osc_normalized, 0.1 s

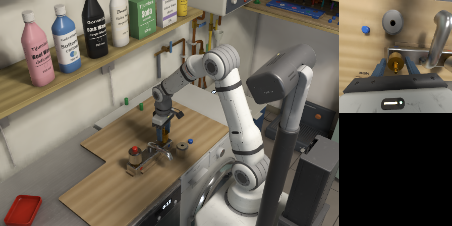R 511 -44 87, -1 0 -100, -17 99 0, 55. Base. Camera -306 886 1147, 51 -61 -61, -77 -64 0

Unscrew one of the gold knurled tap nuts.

[0.001, 0.000, -0.003, 0.000, 0.000, 0.000, 0.00, 0.000, 0.000, 0.000]
